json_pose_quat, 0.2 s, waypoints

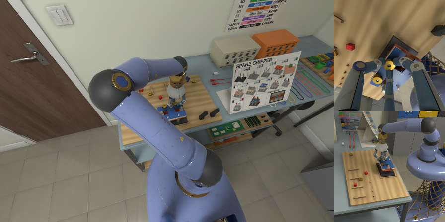R 431 -31 110, 0 0 -100, -100 -5 0, 19, tips 0 -18 146, 15 9 147, -15 9 146. Base. Head -15 57. Camera 7 133 729, 52 -14 -84, -27 -96 0
{"arm": {"position": [0.431, -0.031, 0.110], "rotation": [0.001, -0.724, 0.690, -0.001], "gripper": 0.019, "thumb": [0.000, -0.018, 0.146], "index": [0.015, 0.009, 0.147], "middle": [-0.015, 0.009, 0.146]}, "base": [0.000, 0.000, 0.000], "head": [-0.269, 0.999]}

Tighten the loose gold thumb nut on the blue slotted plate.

{"arm": {"position": [0.431, -0.031, 0.111], "rotation": [0.001, -0.725, 0.689, 0.000], "gripper": 0.026, "thumb": [0.000, -0.021, 0.146], "index": [0.018, 0.011, 0.146], "middle": [-0.018, 0.011, 0.146]}}
